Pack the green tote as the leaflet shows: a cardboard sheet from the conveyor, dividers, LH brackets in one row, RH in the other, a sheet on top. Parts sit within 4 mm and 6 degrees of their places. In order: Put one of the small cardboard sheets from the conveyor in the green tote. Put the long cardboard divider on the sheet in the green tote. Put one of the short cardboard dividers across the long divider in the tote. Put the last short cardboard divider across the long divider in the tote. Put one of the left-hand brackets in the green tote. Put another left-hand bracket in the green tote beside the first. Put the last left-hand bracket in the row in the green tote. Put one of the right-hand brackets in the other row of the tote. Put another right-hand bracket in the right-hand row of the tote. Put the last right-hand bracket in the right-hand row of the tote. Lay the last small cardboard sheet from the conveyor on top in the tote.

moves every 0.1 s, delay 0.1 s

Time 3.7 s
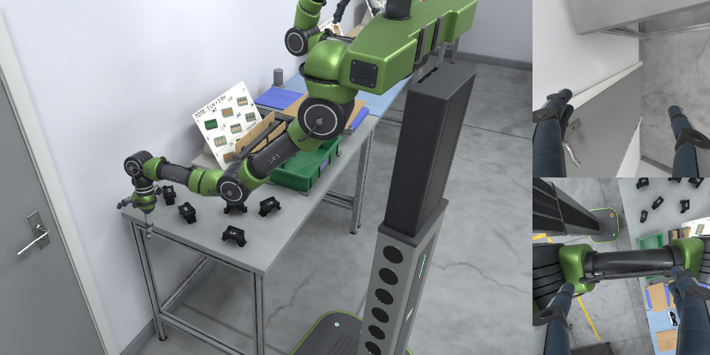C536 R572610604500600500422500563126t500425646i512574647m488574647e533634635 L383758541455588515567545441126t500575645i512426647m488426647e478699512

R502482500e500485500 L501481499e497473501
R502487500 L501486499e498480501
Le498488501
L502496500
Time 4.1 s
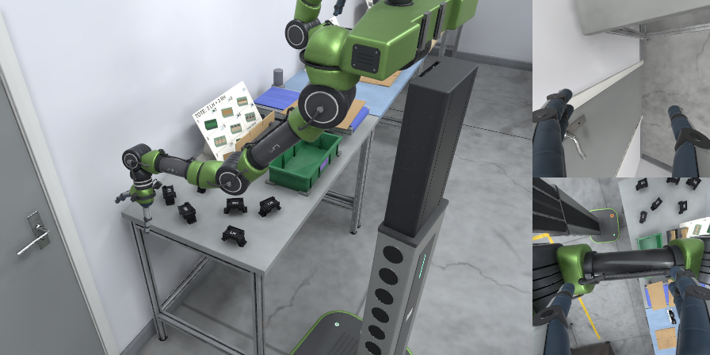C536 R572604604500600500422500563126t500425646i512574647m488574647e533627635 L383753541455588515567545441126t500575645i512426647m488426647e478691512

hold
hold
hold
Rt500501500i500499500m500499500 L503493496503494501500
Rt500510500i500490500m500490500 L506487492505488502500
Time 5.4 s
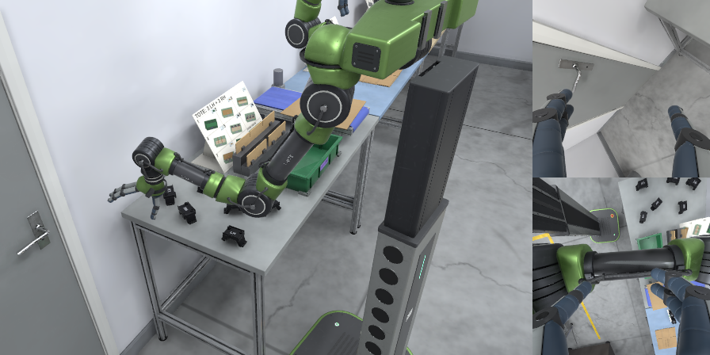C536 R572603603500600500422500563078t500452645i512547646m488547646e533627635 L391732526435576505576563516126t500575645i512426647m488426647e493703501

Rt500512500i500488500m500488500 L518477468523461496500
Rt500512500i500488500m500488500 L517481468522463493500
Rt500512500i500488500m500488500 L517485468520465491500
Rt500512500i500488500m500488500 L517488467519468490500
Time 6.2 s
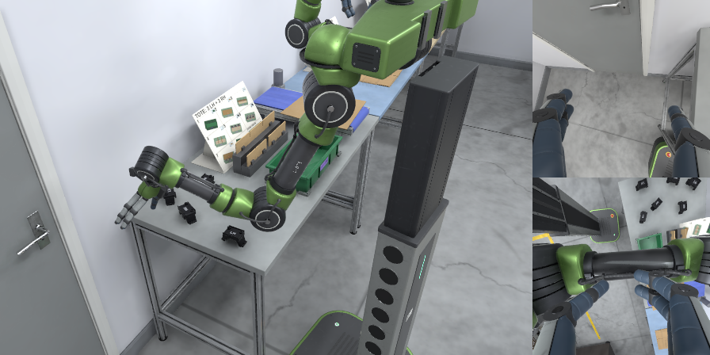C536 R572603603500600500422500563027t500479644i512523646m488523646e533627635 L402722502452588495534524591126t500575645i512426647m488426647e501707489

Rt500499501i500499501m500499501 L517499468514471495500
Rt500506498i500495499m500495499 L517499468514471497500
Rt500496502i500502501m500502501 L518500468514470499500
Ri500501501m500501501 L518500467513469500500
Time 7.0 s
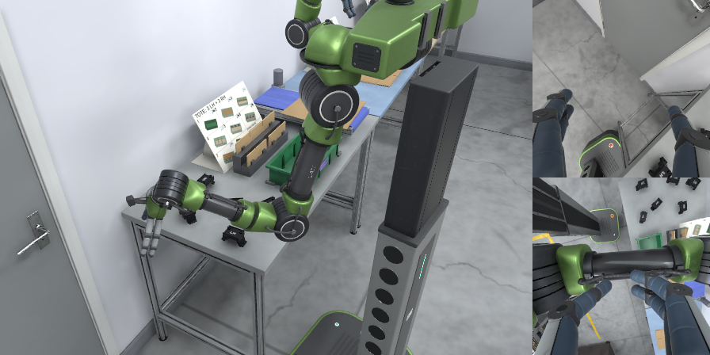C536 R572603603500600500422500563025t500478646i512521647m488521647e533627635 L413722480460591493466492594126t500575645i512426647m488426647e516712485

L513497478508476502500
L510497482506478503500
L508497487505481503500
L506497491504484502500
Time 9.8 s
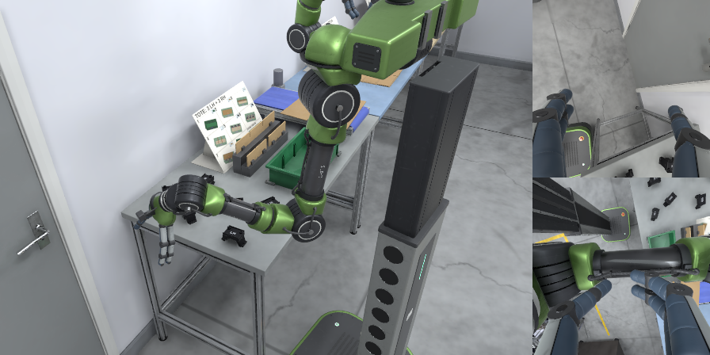C536 R574603603511599491424514564026t500478646i512521647m488521647e535631636 L417721472460591489436481574126t500575645i512426647m488426647e525714486

R506498500487503484500
R506497501485503482500
R506495502483504481500
R504493504482504479500
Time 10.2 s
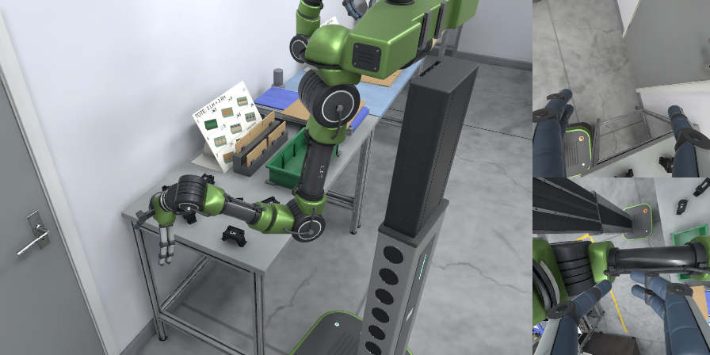C536 R576603603529592474432538562026t500478646i512521647m488521647e537641637 L417721472460591489436481574126t500575645i512426647m488426647e525714486

R502492506480504477500
R500491508478504476500
R498490511476505474500
R495489515475505473500
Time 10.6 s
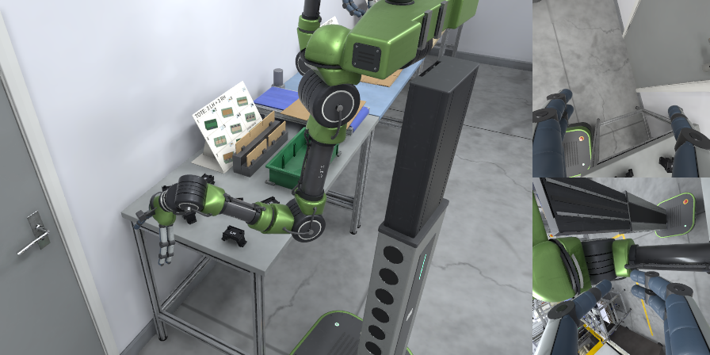C536 R576599604549573452449569552026t500478646i512521647m488521647e543655637 L417721472460591489436481574126t500575645i512426647m488426647e525714486

R491489520473505472500
R487490525472505471500
R483492530470505470500
R480496536468505469500
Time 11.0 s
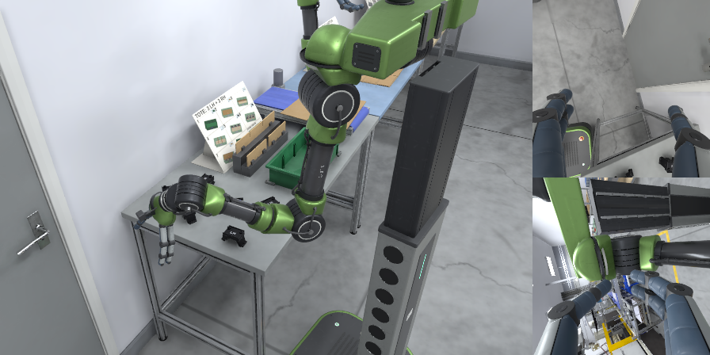C536 R573595611564535431479594527026t500478646i512521647m488521647e552671634 L417721472460591489436481574126t500575645i512426647m488426647e525714486

R476502543466505469500
R473509550465505468500
R470518556463505468500
R469529562462505468500
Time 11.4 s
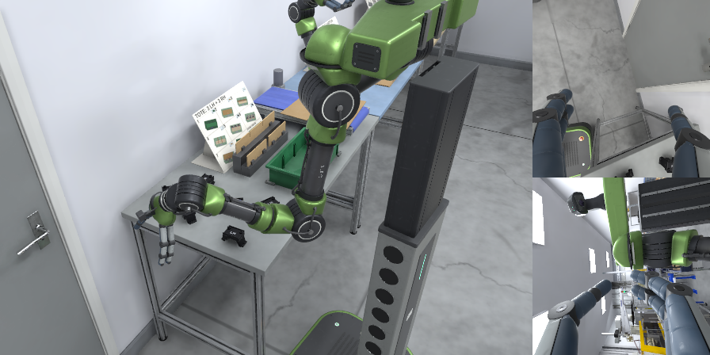C536 R564594626562481424516598488026t500478646i512521647m488521647e564688626 L417721472460591489436481574126t500575645i512426647m488426647e525714486

R469541566460505468500
R471555569459506468500
R474570570457506469500
R478587570455506469500
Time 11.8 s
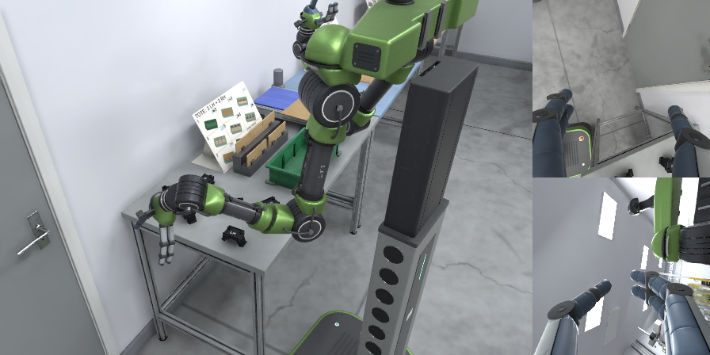C536 R553608650540428443546570444026t500478646i512521647m488521647e579703613 L417721472460591489436481574126t500575645i512426647m488426647e525714486

R483604568453505469500
R489624568449505469500 L501499499
R499639569444509468500
R510634567447517467500
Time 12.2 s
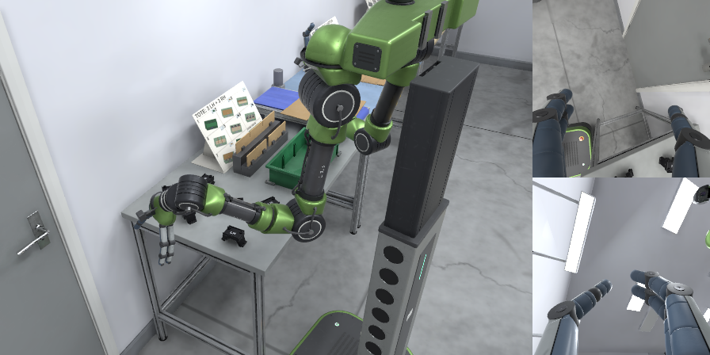C536 R546649678501400501555500416026t500478646i512521647m488521647e598713588 L418720472460591489436481574126t500575645i512426647m488426647e525714486

R518605559458525465500
R519567549472527464500 L501499500
R516538540483524463500
R512523533488519463500
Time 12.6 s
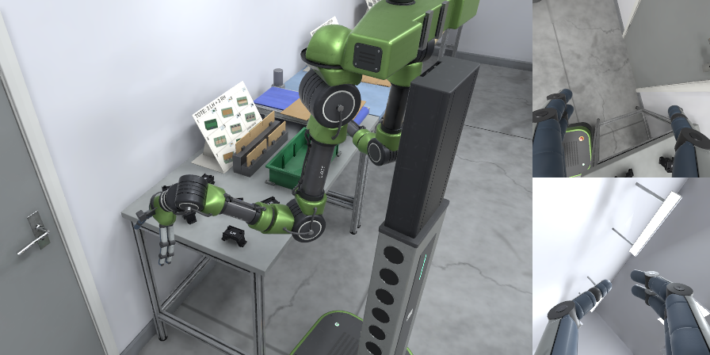C536 R551679697469416544518450415026t500478646i512521647m488521647e605714578 L418720472460591489436481574126t500575645i512426647m488426647e525714486

R511520527491515463500
R510522522491510464500
R509527520491506463500
R506537519488500462500
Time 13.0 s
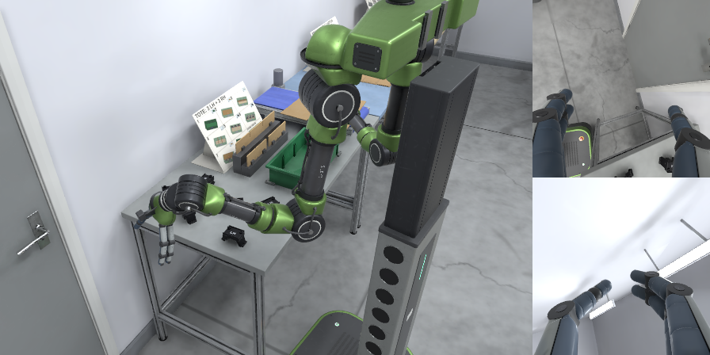C536 R553686705448437557485441421026t500478646i512521647m488521647e605714577 L417720473460591489436481574126t500575645i512426647m488426647e525714486

R502549519484494462500
R500558519480491464500
R502564518477489468500
R505564514475488472500
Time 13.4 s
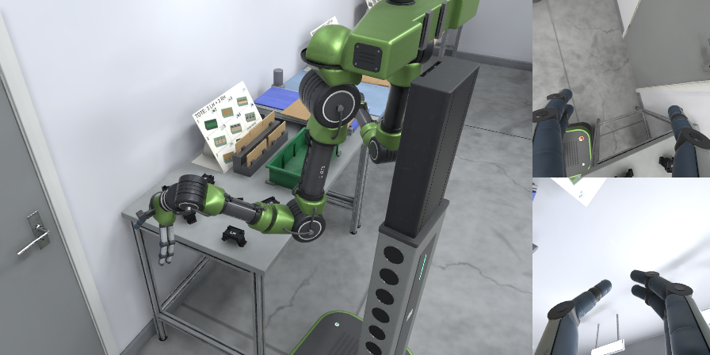C536 R553704712425476562463438431026t500478646i512521647m488521647e605714580 L418720472460591489436481574126t500575645i512426647m488426647e525714486

R510562508474487475500
R513556502474486477500
R516549495475486480500
R519542490476486482500
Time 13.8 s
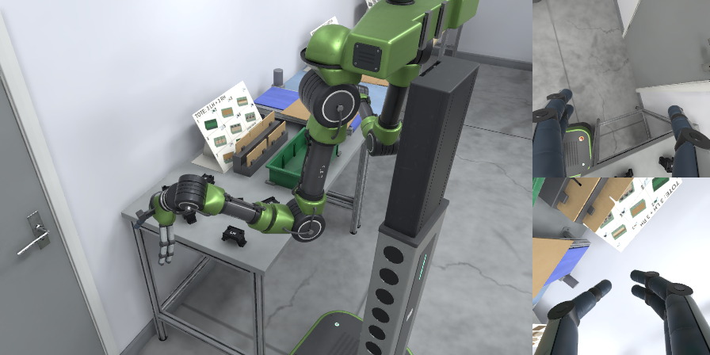C536 R556726715415516550454431444026t500478646i512521647m488521647e604713590 L417720473460591489436481574126t500575645i512426647m488426647e525714486

R521536485476486484500
R522530482477486486500
R523523480478486488500
R523517478479486490500
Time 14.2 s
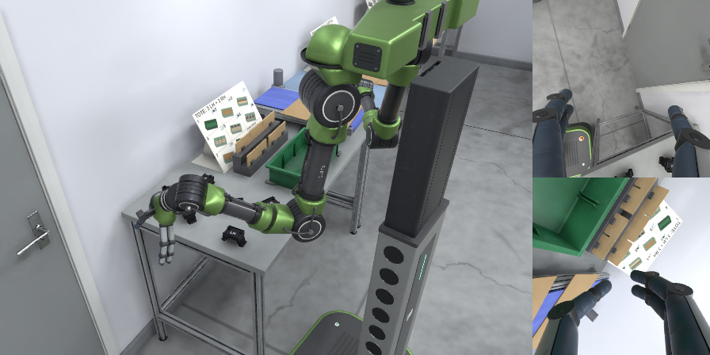C536 R562739709414542528449426456026t500478646i512521647m488521647e605711599 L418720473460591489436481574126t500575645i512426647m488426647e525714486

R523511478480487492500
R522507477482488493500
R521503478483488494500
R520500479484489496500
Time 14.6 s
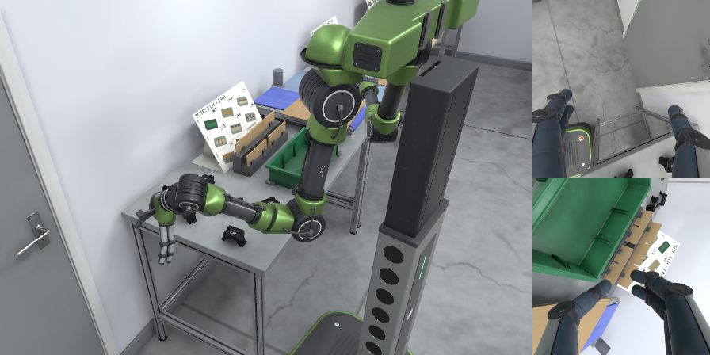C536 R570743701416554504448421466026t500478646i512521647m488521647e606709606 L418720473460591489436481574126t500575645i512426647m488426647e525714486

R518497481485490497500
R517495483487492498500
R515494484488493498500
R513494486490494499500
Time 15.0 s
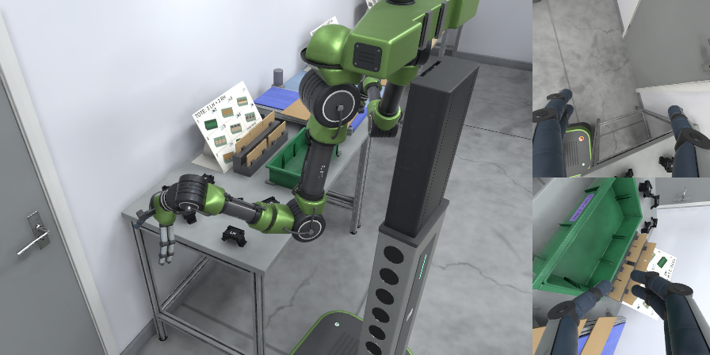C536 R576743695418556486449418474026t500478646i512521647m488521647e608707612 L418720473460591488436481574126t500575645i512426647m488426647e525714486

R511494488491495499500
R509495491493496500500
R507496493495497500500
R505497495497498500500
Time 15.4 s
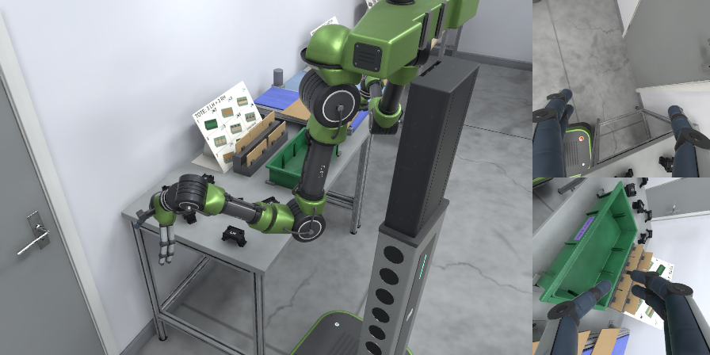C536 R579741691420554476450416480026t500478646i512521647m488521647e609706615 L418720473460591488436481574126t500575645i512426647m488426647e525714486

hold
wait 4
R500499499
R499499498
hold
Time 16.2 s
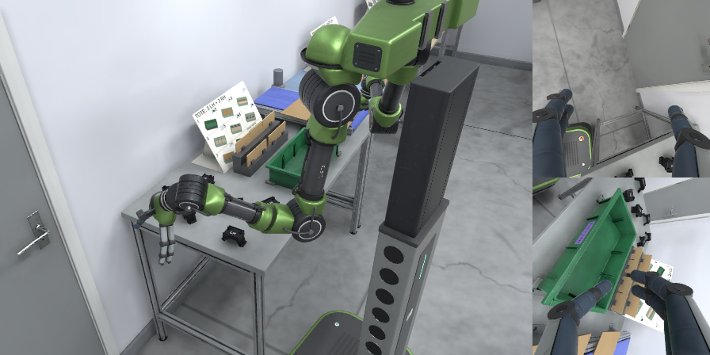C536 R580741690420554474450416481026t500478646i512521647m488521647e609705616 L418720473460591488436481574126t500575645i512426647m488426647e525714486

hold
R500499499
hold
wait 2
B500496501
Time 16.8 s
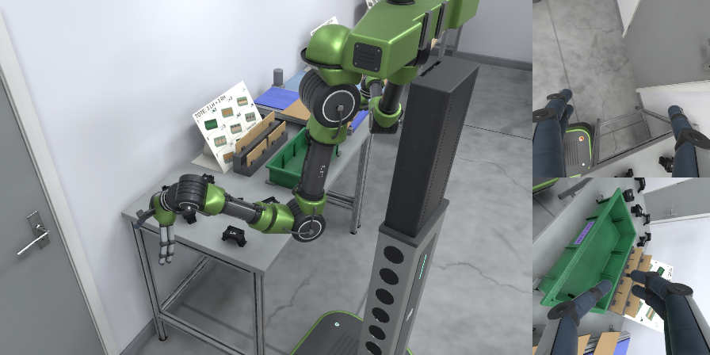C536 R580740690420554474450416481026t500478646i512521647m488521647e609705615 L418720473460591488436481574126t500575645i512426647m488426647e525714486

B501489502
B502482502
B503476503
B503470504
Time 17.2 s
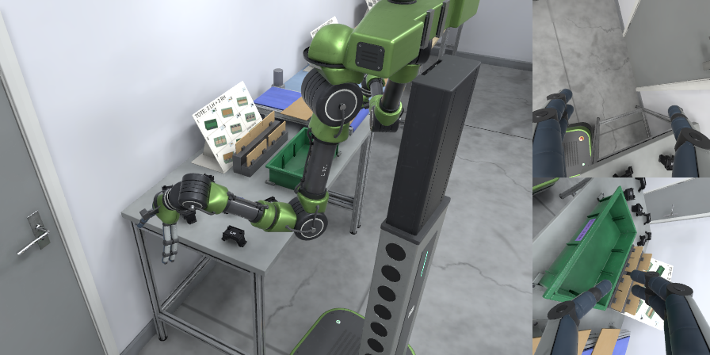C536 R582740695420554473450416480026t500478646i512521647m488521647e612705622 L421721477460591489435481574126t500575645i512426647m488426647e529714492

B504464505
B505459506
B506454507
B506450508
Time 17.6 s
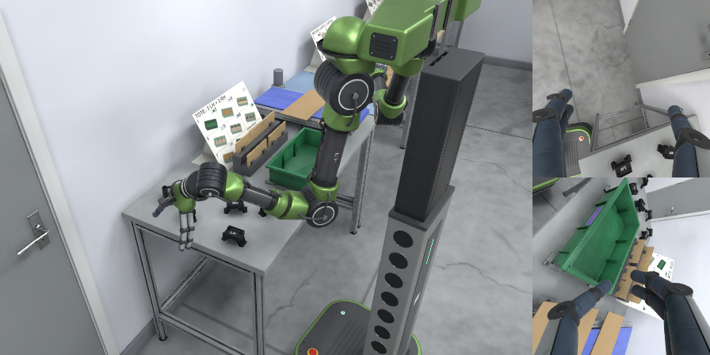C536 R588740710421554472450416480026t500478646i512521647m488521647e620705637 L432720489460591488434481572126t500575645i512426647m488426647e539714505

B506446508
B506442508
B507439509
B507437509
